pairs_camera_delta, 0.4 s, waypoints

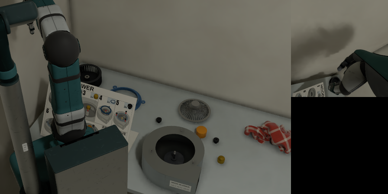R -434 -266 1668, -4 73 69, -39 -64 66, 26, tips 15 19 125, 15 75 126, 6 44 74. Base. Camera 1569, 4 -73 -68

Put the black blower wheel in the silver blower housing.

position x=+1 y=+0 z=+0 rotation rx=+0.0 ry=-0.2 rz=+0.1 grip=-1 thumb thumb_x=+0 thumb_y=+0 thumb_z=+0 index index_x=+0 index_y=+0 index_z=+0 middle middle_x=+0 middle_y=+0 middle_z=-1 | base forward=-1 left=+0 turn_left=-12.2
